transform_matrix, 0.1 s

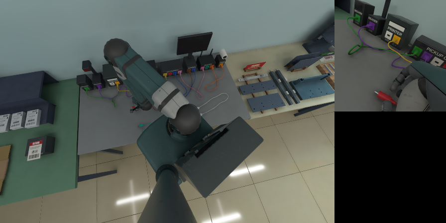R 448 98 5, 9 33 -94, 97 -25 0, 13, tips 17 27 106, 18 66 107, 6 44 75. Base. Head -38 69. Camera -16 139 903, 29 -22 -93, -61 -79 0
matrix: 0.239 0.967 0.087 0.448 0.909 -0.254 0.331 0.098 0.342 0.000 -0.940 0.005; gripper: 0.013; thumb: 0.017 0.027 0.106; index: 0.018 0.066 0.107; middle: 0.006 0.044 0.075
base: 0.000 0.000 0.000
head: -0.656 1.200

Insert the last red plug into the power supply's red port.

matrix: 0.241 0.967 0.088 0.448 0.909 -0.257 0.329 0.098 0.340 0.001 -0.940 -0.003; thumb: 0.017 0.026 0.106; index: 0.017 0.066 0.107
